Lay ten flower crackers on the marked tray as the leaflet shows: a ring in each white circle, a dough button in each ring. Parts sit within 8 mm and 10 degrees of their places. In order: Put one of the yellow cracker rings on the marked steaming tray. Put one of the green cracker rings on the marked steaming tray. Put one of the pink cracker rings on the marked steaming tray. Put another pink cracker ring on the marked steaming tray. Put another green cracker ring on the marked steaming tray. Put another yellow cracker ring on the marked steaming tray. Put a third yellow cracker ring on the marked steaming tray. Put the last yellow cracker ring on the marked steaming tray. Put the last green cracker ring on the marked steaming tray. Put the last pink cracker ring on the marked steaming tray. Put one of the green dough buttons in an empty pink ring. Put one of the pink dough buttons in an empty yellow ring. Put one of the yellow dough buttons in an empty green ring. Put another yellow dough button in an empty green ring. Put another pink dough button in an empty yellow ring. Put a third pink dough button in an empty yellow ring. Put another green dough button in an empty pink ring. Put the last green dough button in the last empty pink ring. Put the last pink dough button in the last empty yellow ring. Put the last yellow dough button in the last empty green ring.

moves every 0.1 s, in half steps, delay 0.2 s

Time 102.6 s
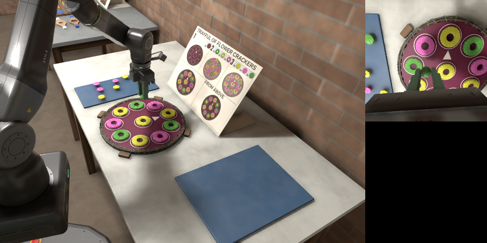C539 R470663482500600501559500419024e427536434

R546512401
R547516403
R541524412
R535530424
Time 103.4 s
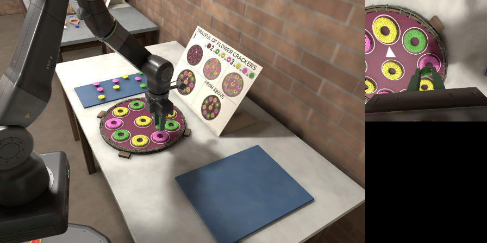C539 R486670447500600500559500419024e440535423

hold
R498502501
hold
hold
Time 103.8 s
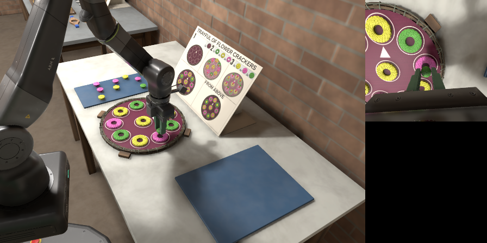C539 R486671446500600500559500419024e441536423

R500502500
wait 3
R498512501
R498522501
R499524498
R499520498
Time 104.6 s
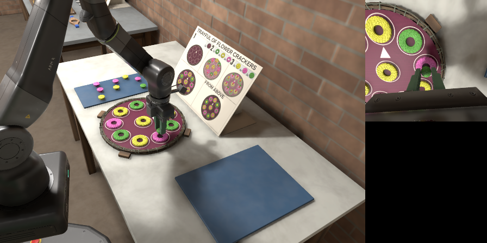C539 R486673446500600500559500419024e442537425

R500516500
R500512500500500500514
R500508500
hold
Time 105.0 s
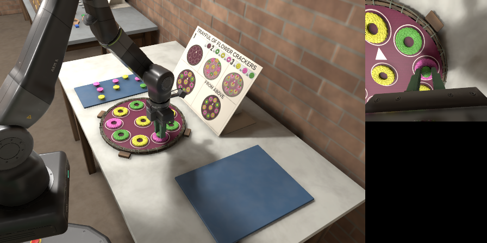C539 R486677446500600500559500419024e443539426

hold
hold
hold
R498482501
R492464507500500500506
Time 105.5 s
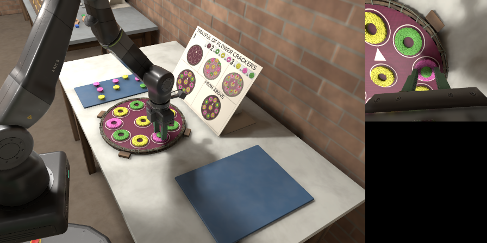C539 R486677447500600500559500419038e444539427

R473448525
R451444546500502500500
R434454564
R427472573
